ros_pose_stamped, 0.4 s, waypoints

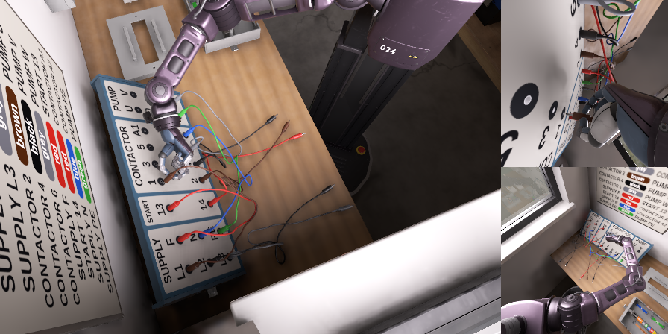R 564 -435 177, 99 2 -14, -8 86 -50, 1, tips 12 30 91, 15 51 94, 5 38 52, -9 37 46, -19 36 43. Base. Camera 750 -201 958, -33 -7 -94, -32 95 4
pose: {position: {x: 0.5638, y: -0.4349, z: 0.1767}, orientation: {x: -0.202, y: 0.728, z: -0.165, w: 0.634}}
gripper: {position: 0.0015}
thumb: {thumb_x: 0.0123, thumb_y: 0.0303, thumb_z: 0.0910}
index: {index_x: 0.0151, index_y: 0.0505, index_z: 0.0939}
middle: {middle_x: 0.0053, middle_y: 0.0384, middle_z: 0.0516}
ring: {ring_x: -0.0087, ring_y: 0.0368, ring_z: 0.0459}
little: {little_x: -0.0189, little_y: 0.0356, little_z: 0.0426}
base: {forward: 0.0000, left: 0.0000, turn_left: 0.000}

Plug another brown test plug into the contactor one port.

pose: {position: {x: 0.5638, y: -0.4392, z: 0.1749}, orientation: {x: -0.199, y: 0.739, z: -0.158, w: 0.624}}
gripper: {position: 0.0000}
thumb: {thumb_x: 0.0164, thumb_y: 0.0436, thumb_z: 0.0838}
index: {index_x: 0.0180, index_y: 0.0355, index_z: 0.0839}
middle: {middle_x: 0.0052, middle_y: 0.0384, middle_z: 0.0515}
ring: {ring_x: -0.0088, ring_y: 0.0370, ring_z: 0.0457}
little: {little_x: -0.0186, little_y: 0.0356, little_z: 0.0429}
base: {forward: -0.0001, left: 0.0001, turn_left: 0.000}
